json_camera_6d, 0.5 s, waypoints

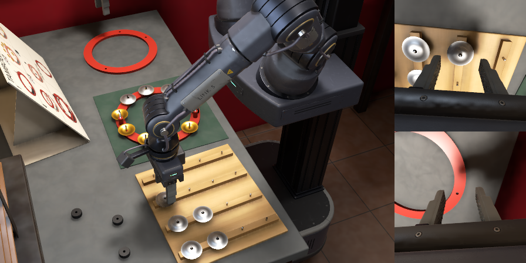R -305 -399 1619, -1 71 70, -56 -59 59, 44. L -73 129 1156, 0 71 70, -42 -64 64, 56. Camera 1766, 0 -71 -70
{"right": {"position": [-0.305, -0.399, 1.619], "rotation": [-0.829, 0.388, -0.402, -0.559, -0.586, 0.587], "gripper": 0.044}, "left": {"position": [-0.073, 0.129, 1.156], "rotation": [-0.906, 0.295, -0.305, -0.424, -0.637, 0.644], "gripper": 0.056}}

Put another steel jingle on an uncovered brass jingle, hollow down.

{"right": {"position": [-0.305, -0.399, 1.619], "rotation": [-0.829, 0.388, -0.402, -0.559, -0.586, 0.587], "gripper": 0.044}, "left": {"position": [-0.074, 0.153, 1.178], "rotation": [-0.909, 0.288, -0.301, -0.416, -0.641, 0.645], "gripper": 0.056}}
